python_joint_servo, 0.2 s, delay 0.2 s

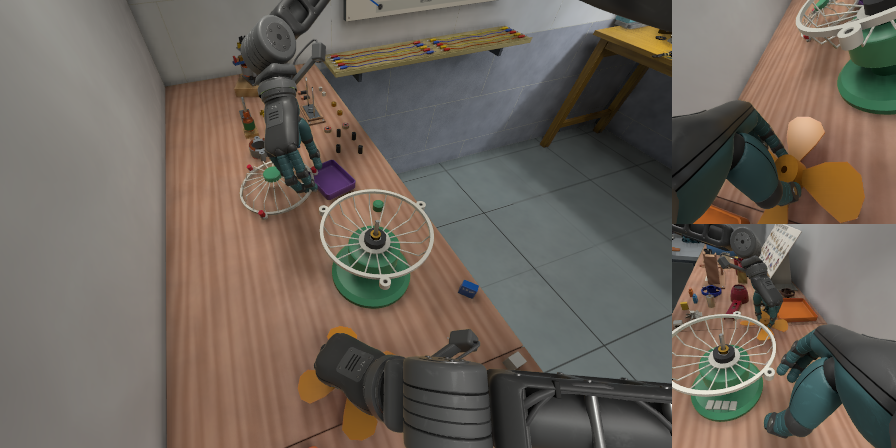R joints 55 52 -79 96 105 -47 -24, 464 -134 183, -34 22 -91, 54 84 0, 47, tips 15 16 124, 24 78 126, 6 78 125, -10 40 66. L joints 18 35 -37 86 60 -51 -37, 511 181 59, -1 -1 -100, -57 82 0, 18, tips 15 -24 124, 15 -68 126, 6 -45 63, -10 -43 56. Torso joints 485. Base. Camera 568 296 560, -21 -61 -76, -94 34 -1
right.servo_j([0.954, 0.914, -1.370, 1.674, 1.829, -0.827, -0.421])
right.gripper.move(0.047)
right.move_thumb(0.015, 0.016, 0.124)
right.move_index(0.024, 0.078, 0.126)
right.move_middle(0.006, 0.078, 0.125)
right.move_ring(-0.010, 0.040, 0.066)
left.servo_j([0.315, 0.604, -0.640, 1.505, 1.055, -0.898, -0.643])
left.gripper.move(0.018)
left.move_thumb(0.015, -0.024, 0.124)
left.move_index(0.015, -0.068, 0.126)
left.move_middle(0.006, -0.045, 0.063)
left.move_ring(-0.010, -0.043, 0.056)
torso.move(0.485)
base.move(0.000, 0.000, 0.000)

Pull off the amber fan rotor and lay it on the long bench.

right.servo_j([0.953, 0.914, -1.370, 1.674, 1.830, -0.826, -0.423])
right.move_index(0.024, 0.079, 0.126)
left.servo_j([0.312, 0.565, -0.655, 1.408, 1.067, -0.839, -0.715])
left.gripper.move(0.003)
left.move_thumb(0.016, -0.037, 0.121)
left.move_index(0.017, -0.054, 0.122)
